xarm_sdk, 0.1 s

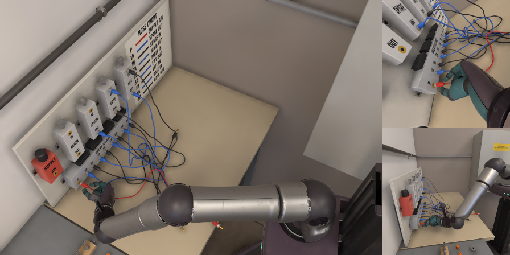R 762 -11 61, 89 -23 -39, -33 -92 -21, 8, tips 14 30 125, 15 63 126, 7 43 74, -10 40 66, -21 39 59. Base. Camera 245 507 1280, 16 -57 -80, -96 -27 0
arm.set_servo_cartesian([762.3, -11.3, 60.6, -151.7, -63.9, -45.7])
arm.set_gripper_position(68)
arm.move_thumb(14.5, 30.4, 124.6)
arm.move_index(15.1, 63.3, 125.8)
arm.move_middle(6.6, 43.0, 73.8)
arm.move_ring(-9.6, 39.9, 65.6)
arm.move_little(-21.1, 38.8, 59.3)
base.move(0.0, 0.0, 0.0)

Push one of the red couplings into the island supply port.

arm.set_servo_cartesian([762.5, -11.5, 60.2, -151.8, -63.9, -45.6])
arm.set_gripper_position(0)
arm.move_thumb(15.5, 36.4, 124.6)
arm.move_index(16.1, 57.3, 125.8)
arm.move_middle(6.6, 43.0, 74.0)
arm.move_ring(-9.7, 39.9, 65.7)
arm.move_little(-20.8, 38.9, 59.3)
base.move(0.1, 0.0, 0.0)
